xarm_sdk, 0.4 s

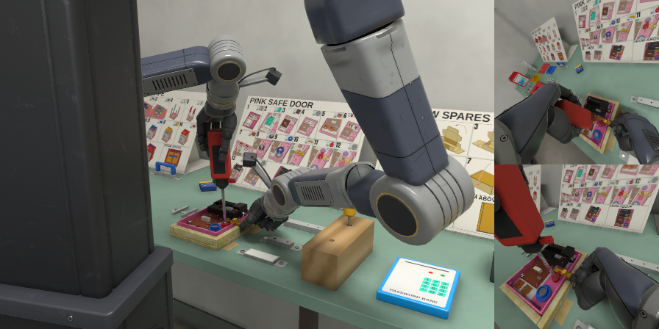R 476 -3 28, 9 66 -74, 99 -14 0, 0, tips 21 44 81, 17 48 124, 6 44 75, -10 40 66, -22 39 60. L 476 38 195, 1 -3 -100, -85 -52 1, 34, tips 0 -21 122, 21 -67 125, 5 -74 125, -15 -71 121, -29 -84 110. Base. Camera -414 -250 428, 93 25 -27, 26 -97 -1
right.set_servo_cartesian([476.4, -3.4, 28.1, 179.9, -42.1, 82.1])
right.set_gripper_position(0)
right.move_thumb(20.9, 43.9, 80.6)
right.move_index(17.2, 47.6, 124.5)
right.move_middle(6.0, 43.6, 74.6)
right.move_ring(-9.9, 40.4, 65.9)
right.move_little(-22.4, 38.7, 60.2)
left.set_servo_cartesian([476.1, 37.8, 194.9, 179.5, -1.7, -58.4])
left.set_gripper_position(301)
left.move_thumb(0.3, -21.4, 122.3)
left.move_index(21.3, -67.0, 124.8)
left.move_middle(5.0, -73.8, 125.2)
left.move_ring(-15.2, -71.3, 120.9)
left.move_little(-28.7, -84.2, 109.8)
base.move(0.0, 0.0, 0.0)

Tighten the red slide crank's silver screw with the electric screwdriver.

right.set_servo_cartesian([476.5, -3.2, 28.1, 179.9, -42.1, 82.1])
right.move_thumb(20.8, 44.0, 80.7)
right.move_index(17.5, 48.0, 124.9)
right.move_middle(6.1, 43.6, 74.5)
right.move_ring(-9.9, 39.7, 66.1)
right.move_little(-22.9, 38.7, 61.0)
left.set_servo_cartesian([474.9, 37.5, 194.5, 179.3, -1.6, -69.2])
left.set_gripper_position(183)
left.move_thumb(29.2, -65.8, 102.9)
left.move_index(19.3, -48.7, 117.9)
left.move_middle(3.7, -57.6, 120.2)
left.move_ring(-12.8, -64.0, 118.7)
left.move_little(-27.7, -84.4, 109.8)
base.move(0.1, 0.0, 0.0)
